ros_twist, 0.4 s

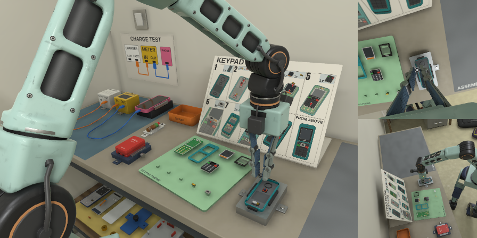R 212 -462 69, -1 0 -100, -81 -59 0, 15. Camera -275 -157 493, 88 -19 -43, -26 -96 -9

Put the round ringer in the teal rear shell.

twist: {linear: {x: -0.028, y: -0.033, z: -0.031}, angular: {x: 0.00, y: 0.00, z: 0.01}}
gripper: {position: 0.011}
